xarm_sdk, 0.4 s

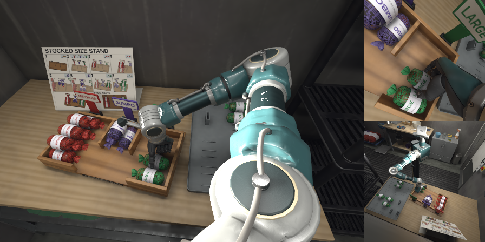R 373 -292 879, -17 43 -89, 32 -82 -46, 37, tips 15 12 124, 15 83 126, 6 45 63, -10 42 56, -22 42 51. Base. Head -55 48. Camera 97 -70 1475, 38 -55 -75, -82 -57 0
arm.set_servo_cartesian([372.7, -292.2, 878.7, -152.4, -0.1, 21.4])
arm.set_gripper_position(329)
arm.move_thumb(14.8, 11.6, 124.3)
arm.move_index(14.9, 82.9, 125.6)
arm.move_middle(6.3, 44.8, 62.9)
arm.move_ring(-10.1, 42.5, 55.8)
arm.move_little(-22.0, 41.9, 50.5)
base.move(0.0, 0.0, 0.0)
head.move(-55.0, 48.0)

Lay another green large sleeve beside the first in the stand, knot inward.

arm.set_servo_cartesian([374.5, -297.8, 890.5, -152.8, -0.2, 21.9])
arm.set_gripper_position(376)
arm.move_thumb(14.8, 6.1, 124.3)
arm.move_index(14.9, 82.7, 125.6)
arm.move_ring(-10.6, 42.0, 56.4)
arm.move_little(-21.6, 42.0, 50.4)
head.move(-54.9, 48.0)
